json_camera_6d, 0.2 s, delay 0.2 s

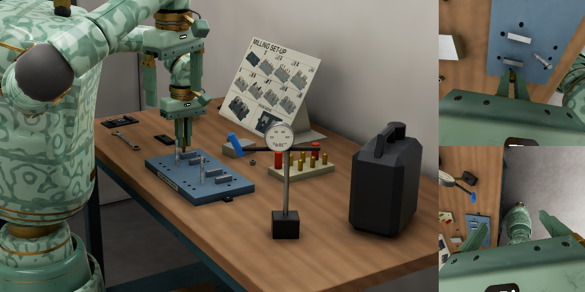R -83 -100 1350, 0 93 36, -63 28 -72, 110. L -92 -11 1892, 0 94 34, -87 17 -46, 11. Base. Camera 716, -1 -94 -35
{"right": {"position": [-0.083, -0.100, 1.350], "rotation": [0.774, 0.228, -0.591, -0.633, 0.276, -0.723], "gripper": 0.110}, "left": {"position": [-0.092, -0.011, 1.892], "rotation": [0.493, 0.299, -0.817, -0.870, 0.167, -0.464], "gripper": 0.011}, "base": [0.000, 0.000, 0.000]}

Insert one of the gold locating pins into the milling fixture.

{"right": {"position": [-0.083, -0.100, 1.350], "rotation": [0.774, 0.227, -0.591, -0.633, 0.276, -0.723], "gripper": 0.110}, "left": {"position": [-0.091, -0.008, 1.894], "rotation": [0.494, 0.298, -0.817, -0.870, 0.168, -0.464], "gripper": 0.000}, "base": [0.000, 0.000, 0.000]}
